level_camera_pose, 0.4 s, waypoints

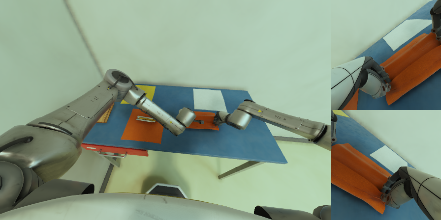R 347 643 408, 0 100 0, 10 0 99, 0, tips 18 46 132, 24 61 135, 6 59 134, -12 56 132. L 128 641 424, 1 100 -1, -10 -1 -100, 0, tips 18 -46 132, 25 -60 135, 7 -60 134, -11 -57 131. Base. Head 6 50. Camera 795, 0 77 64, 100 0 0
R587661352500600500510500599000t500500500i500500500m500500500r500500500 L532660356501600499490499400000t500500500i500500500m500500500r500500500 B500500500 E500500

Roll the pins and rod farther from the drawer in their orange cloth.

R587661352500600500510500599006t498491501i500506500m500509501r500511500 L532660356501600499490499400006t498509501i500494500m500491501r500489500
